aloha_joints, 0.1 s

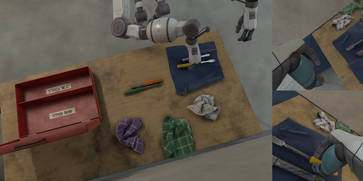R joints 99 20 -56 95 30 -99 61, 857 1 837, -1 -1 -100, 99 -16 -1, 15, tips 22 40 153, 30 74 154, 6 76 154. L joints 85 47 -25 109 50 -90 25, 804 309 934, 8 -1 -100, -99 14 -8, 36, tips 21 -30 153, 30 -86 155, 6 -86 154. Torso joints 283. Base. Camera 1279 -448 2020, -29 5 -96, 30 95 -4
[1.480, 0.818, -0.433, 1.898, 0.870, -1.565, 0.429, 0.31, 0.021, -0.030, 0.153, 0.030, -0.086, 0.155, 0.006, -0.086, 0.154, 1.730, 0.347, -0.984, 1.651, 0.515, -1.720, 1.062, 0.12, 0.022, 0.040, 0.153, 0.030, 0.074, 0.154, 0.006, 0.076, 0.154, 0.283, 0.000, 0.000, 0.000]

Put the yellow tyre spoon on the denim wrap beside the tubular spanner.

[1.479, 0.818, -0.433, 1.898, 0.871, -1.565, 0.429, 0.31, 0.021, -0.029, 0.153, 0.030, -0.087, 0.154, 0.006, -0.087, 0.154, 1.723, 0.348, -0.986, 1.653, 0.510, -1.717, 1.065, 0.00, 0.025, 0.062, 0.146, 0.029, 0.059, 0.149, 0.006, 0.070, 0.151, 0.283, 0.000, 0.000, 0.000]
